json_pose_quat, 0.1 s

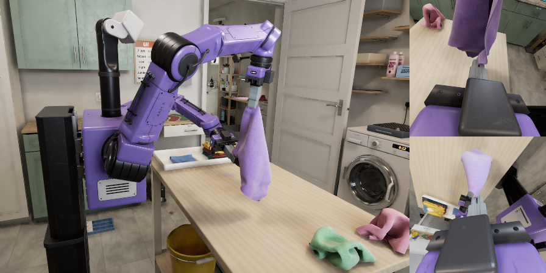R 483 -164 1240, -2 18 -98, -78 -62 -10, 2. L 476 -79 1024, 10 -90 -43, -99 -11 -1, 2. Base. Camera -8 -959 1357, 37 90 -24, 93 -37 2
{"right": {"position": [0.483, -0.164, 1.240], "rotation": [0.076, -0.900, 0.427, 0.048], "gripper": 0.002}, "left": {"position": [0.476, -0.079, 1.024], "rotation": [0.354, 0.627, -0.566, 0.401], "gripper": 0.002}, "base": [0.000, 0.000, 0.000]}

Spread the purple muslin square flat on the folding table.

{"right": {"position": [0.476, -0.167, 1.229], "rotation": [0.139, -0.863, 0.478, 0.092], "gripper": 0.000}, "left": {"position": [0.469, -0.053, 1.036], "rotation": [0.320, 0.651, -0.590, 0.355], "gripper": 0.000}}
